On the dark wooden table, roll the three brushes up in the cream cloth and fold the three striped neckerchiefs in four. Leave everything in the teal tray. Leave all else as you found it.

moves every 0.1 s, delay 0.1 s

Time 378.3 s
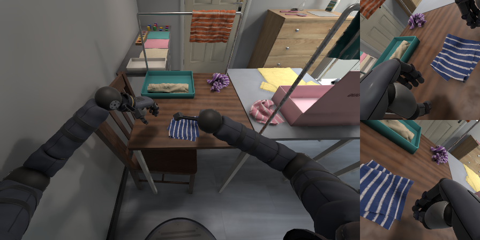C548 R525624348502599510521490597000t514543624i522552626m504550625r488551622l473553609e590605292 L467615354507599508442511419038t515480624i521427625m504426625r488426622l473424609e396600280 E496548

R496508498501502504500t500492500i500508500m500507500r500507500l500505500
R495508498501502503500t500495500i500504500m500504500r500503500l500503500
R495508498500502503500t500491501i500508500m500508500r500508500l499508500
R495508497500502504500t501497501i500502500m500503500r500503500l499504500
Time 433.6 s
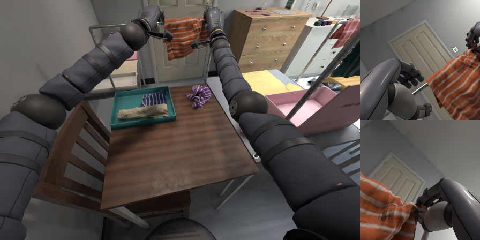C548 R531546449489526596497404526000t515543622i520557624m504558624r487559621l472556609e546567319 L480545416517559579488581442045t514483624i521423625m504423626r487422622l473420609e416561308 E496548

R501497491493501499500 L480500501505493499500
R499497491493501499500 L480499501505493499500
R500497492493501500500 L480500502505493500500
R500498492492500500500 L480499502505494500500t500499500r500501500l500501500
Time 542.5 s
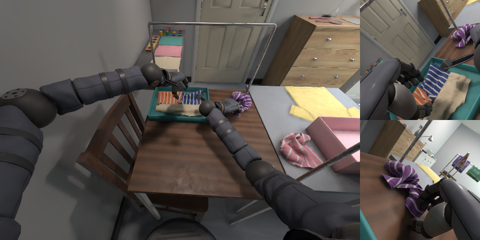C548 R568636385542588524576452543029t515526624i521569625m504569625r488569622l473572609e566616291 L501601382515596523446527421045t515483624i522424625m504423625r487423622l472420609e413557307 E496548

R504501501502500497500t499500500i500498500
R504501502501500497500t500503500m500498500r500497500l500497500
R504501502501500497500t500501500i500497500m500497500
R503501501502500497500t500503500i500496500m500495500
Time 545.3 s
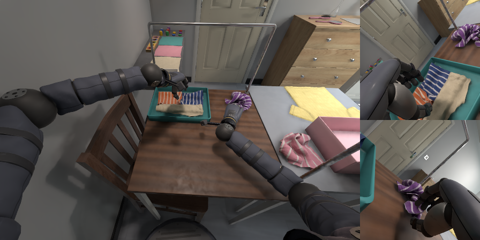C548 R568634379540575553523436573022t515528624i521566625m504565625r488566622l473567610e594617274 L501601382515596523446527421045t515483624i522424625m504423625r487423622l472420609e413557307 E496548

R501500498
hold
R499500500500500500500
hold
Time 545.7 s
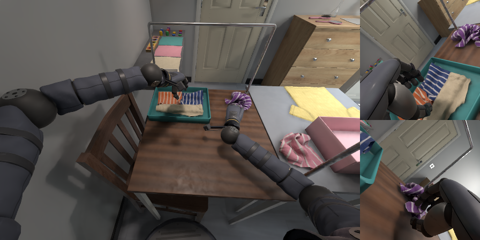C548 R568635379538574556514436576022t515528624i521566625m504565625r488566622l473567610e600615271 L501601382515596523446527421045t515483624i522424625m504423625r487423622l472420609e413557307 E496548

R501500502
R504502506498503500500
R506503510496505501500l500501500
R506504511495506501500
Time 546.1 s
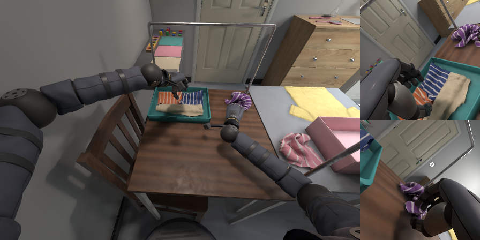C548 R569635380539575553516437576022t515528624i521566625m504565625r488566622l473567610e599615272 L501601382515596523446527421045t515483624i522424625m504423625r487423622l472420609e413557307 E496548

R506503510496505501500
R504501509498503500500
R502500508i500499500m500499500l500499500
R501500508500501500500
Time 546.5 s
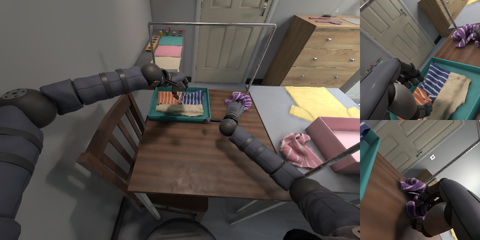C548 R571636384541578547521441578022t515528624i521566625m504565625r488566622l473568609e595615276 L501601382515596523446527421045t515483624i522424625m504423625r487423622l472420609e413557307 E496548

R501501508t500502500i501500500r500496500l500495500
R502500509t501507499i500498500m500499500r500495500l499495500
R502500507500501500500t501512497i500495499m500498499r500495500e499496506
R501500503t501511497m500497499l500498500
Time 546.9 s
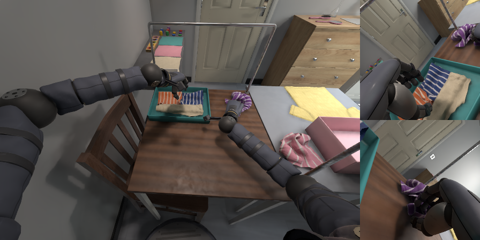C548 R572636388542578547522441578017t515532624i521564625m504564625r488562622l472563610e593615279 L501601382515596523446527421045t515483624i522424625m504423625r487423622l472420609e413557307 E496548

Rt500505498r500498500l500498500
Rt500499501i500501500m500499500r500498500
Rt499496502l500498500
Rt500495502i500502501
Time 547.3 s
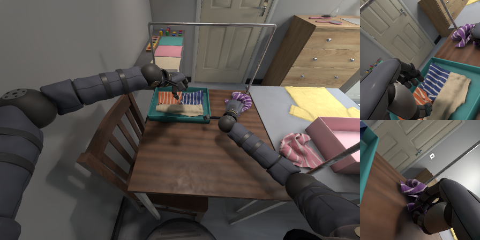C548 R572637388542578547522441578008t516539622i521561624m504562624r488559622l472561610e593614280 L501601382515596523446527421045t515483624i522424625m504423625r487423622l472420609e413557307 E496548

Rm500500501r500499500
Rr500499500l500499500
hold
Rr500499500
R500500500499500501500t499498500r500501500l500501500
R501501500499500502500t499499501i500498500m500499500r500503500l500503500
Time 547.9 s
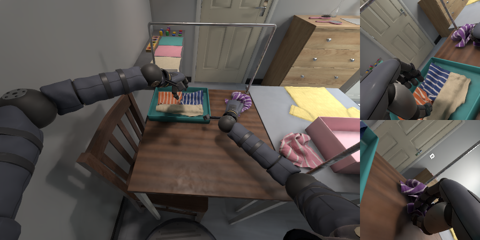C548 R572637388542578547522441578013t516535624i521562625m504562625r488558622l473560609e593614280 L501601382515596523446527421045t515483624i522424625m504423625r487423622l472420609e413557307 E496548

R501501500499500502500t500503500r500499500l500499500
R501501500499500502500t501509498i500496499m500498499
R501501500498501502500t501513496i500494498m500496499r500497500l500497500
R500501500498501502500r500498500l500498500
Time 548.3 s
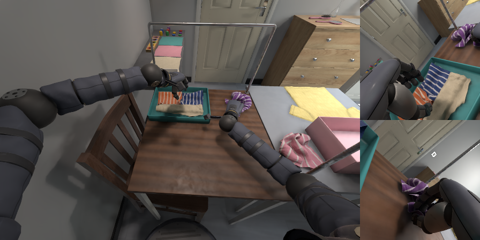C548 R572637388540580545524443579009t515537624i521560625m504561625r488558622l473560610e593614280 L501601382515596523446527421045t515483624i522424625m504423625r487423622l472420609e413557307 E496548

R500501499499500503500
R501501499499500503500m500498500r500499500l500499500
R501501500498501502500r500499500l500499500
R500501500498501502500t501504499i500497500
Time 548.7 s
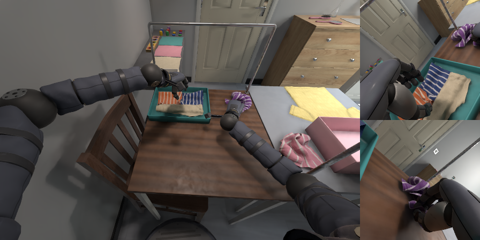C548 R573638388537582543527446580000t516544621i521557624m504557624r488556622l473558610e594614280 L501601382515596523446527421045t515483624i522424625m504423625r487423622l472420609e413557307 E496548

Rr500499500l500499500
Ri500496499
Rt501505498i499495498m500498499r500498500l500498500
hold
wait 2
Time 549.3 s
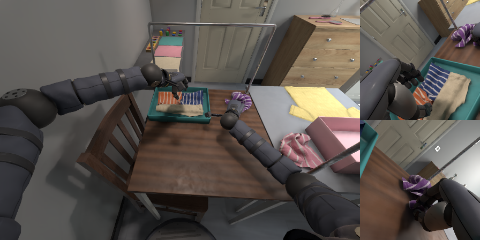C548 R573638388536584541528448581000t516544622i521557624m504555624r488553622l473555610e593614280 L501601382515596523446527421045t515483624i522424625m504423625r487423622l472420609e413557307 E496548

R499493500500501502500
R497487501500502504500
R496484501500502505500
R496485500500503505500
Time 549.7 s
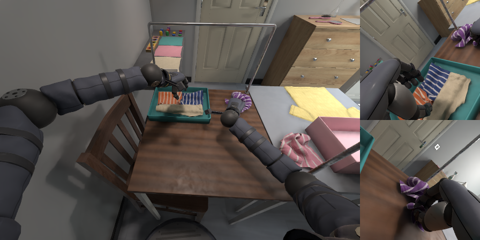C548 R572635388533585541532449580000t515544622i520557624m504555624r488553622l473555610e593613281 L501601382515596523446527421045t515483624i522424625m504423625r487423622l472420609e413557307 E496548

R496484501500503505500
R495484501500502505500
R494481500501501504500
R493477500501501503500
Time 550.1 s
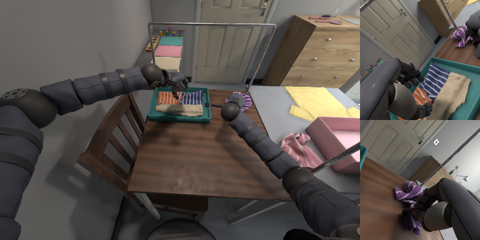C548 R570628388528587540538452579000t515544622i520557624m504555624r488553622l473555610e591613283 L501601382515596523446527421045t515483624i522424625m504423625r487423622l472420609e413557307 E496548

R492476500500501502500e499494509
R492475500500500502500
R493475500500500502500
R492475500501500503500
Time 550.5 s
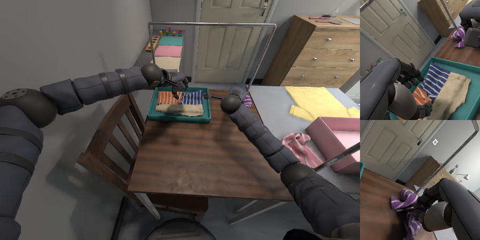C548 R566617388526588540540452578000t515544622i520557624m504555624r488553622l473555610e591610286 L501601382515596523446527421045t515483624i522424625m504423625r487423622l472420609e413557307 E496548

R492476500501500503500
R492477500
R495485500500500501500
hold
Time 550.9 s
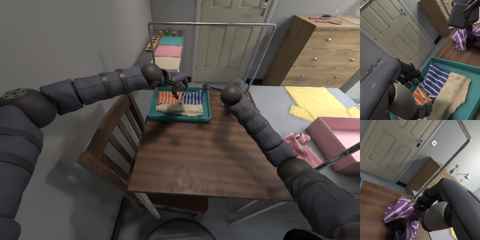C548 R563608389523588541542453578000t515544622i520557624m504555624r488553622l473555610e589608290 L501601382515596523446527421045t515483624i522424625m504423625r487423622l472420609e413557307 E496548

hold
hold
hold
hold
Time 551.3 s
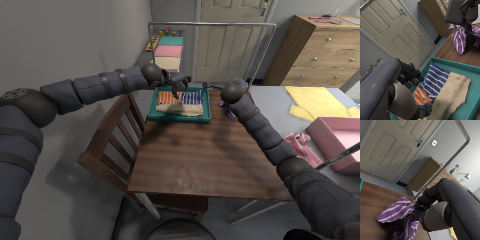C548 R563607389522588541542453578000t515544622i520557624m504555624r488553622l473555610e588608291 L501601382515596523446527421045t515483624i522424625m504423625r487423622l472420609e413557307 E496548

hold
B499500500
B493500498
B482500495
B469500491
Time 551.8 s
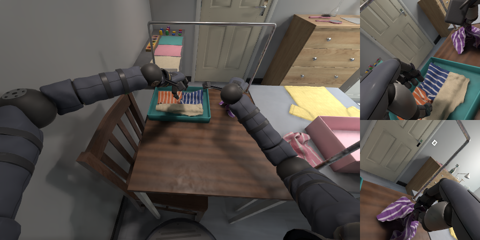C549 R563608388522589541542454578000t515544622i520557624m504555624r488553622l473555610e588608291 L501602382515596522446527420045t515483624i522424625m504423625r487423622l472420609e413557307 E496548

B457501488
B447501485
B441501485
B438501485
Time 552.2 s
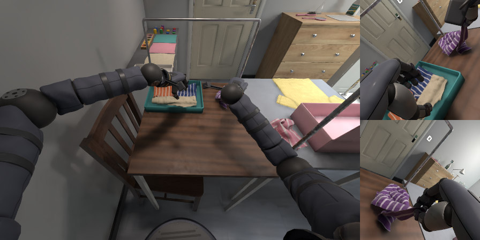C549 R563607388522588541542453578000t515544622i520557624m504555624r488553622l473555610e588608290 L501601382515596523446527421045t515483624i522424625m504423625r487423622l472420609e413557307 E496548

B437501484
B439501484
B444501485
B452501488
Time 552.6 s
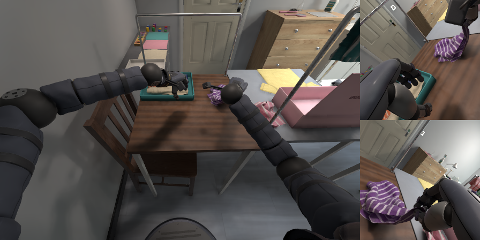C548 R563607389522588541542453578000t515544622i520557624m504555624r488553622l473555610e587608295 L501601382515596523446528421045t515483624i522424625m504423625r487423622l472420609e413557310 E496548

B462500491
B474500494
B488500496
hold
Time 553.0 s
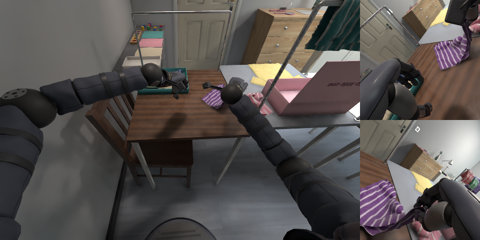C548 R563607389522588541542453578000t515544622i520557624m504555624r488553622l473555610e588608293 L501601383515596523446528421045t515483624i522424625m504423625r487423622l472420609e413557308 E496548

hold
hold
hold
hold
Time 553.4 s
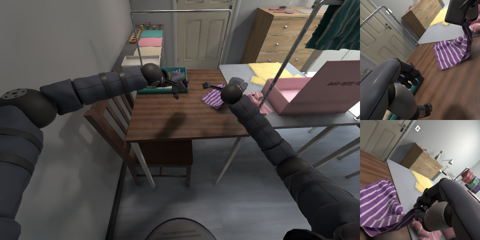C549 R563607388522588541542453578000t515544622i520557624m504555624r488553622l473555610e588608290 L501601382515596523446527420045t515483624i522424625m504423625r487423622l472420609e413557306 E496548

hold
hold
Le499504499
Le499517498
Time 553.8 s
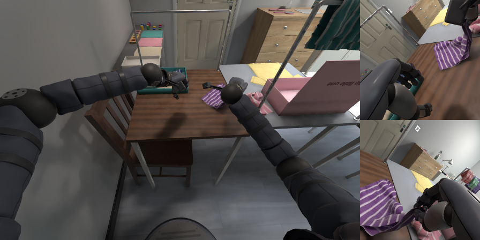C548 R563607389522588541542453578000t515544622i520557624m504555624r488553622l473555610e588608291 L501601382515596523446527421045t515483624i522424625m504423625r487423622l472420609e413557307 E496548

Le502529498
Le504534497
Le507535496
Le509534495
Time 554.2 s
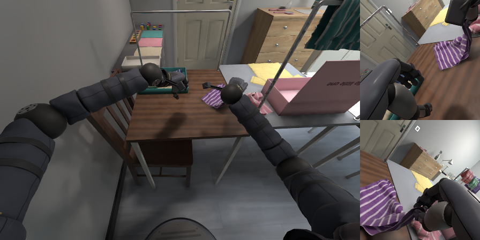C548 R563607389522588541542453578000t515544622i520557624m504555624r488553622l473555610e588608291 L501601382515596523446527421045t515483624i522424625m504423625r487423622l472420609e414567306 E496548

Le511532495
Le513531494
Le517531494
Le520530493
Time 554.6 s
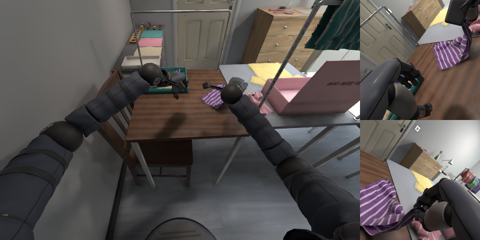C548 R563607389522588541542453578000t515544622i520557624m504555624r488553622l473555610e588608291 L501601382515596523446527421045t515483624i522424625m504423625r487423622l472420609e419581304 E496548

Le522529492
Le524526492
Le526524492
Le523518493
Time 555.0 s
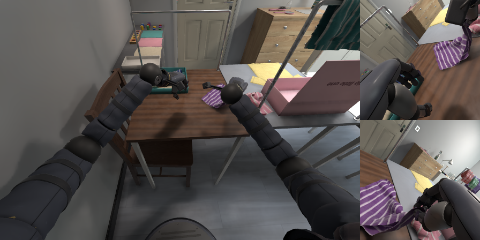C548 R563607389522588541542453578000t515544622i520557624m504555624r488553622l473555610e588608291 L501601382516596523446527421045t515483624i522424625m504423625r487423622l472420609e428594301 E496548

hold
hold
R499498500 L499500499
R495488499502496499500 L495500494502499499500e489503497
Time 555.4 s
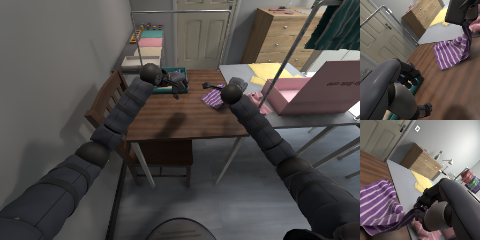C548 R563607389522588541542453578000t515544622i520557624m504555624r488553622l473555610e588608291 L501601382515596523446527421045t515483624i522424625m504423625r487423622l472420609e434598299 E496548

R490478499504493499500 L492502489503499498500e478505493
R488473499504492499500 L490502487504499497500e474505491
R487472499504491498500 L489502487504499497500e478507489
R488472499505491498500 L489503487503499497500
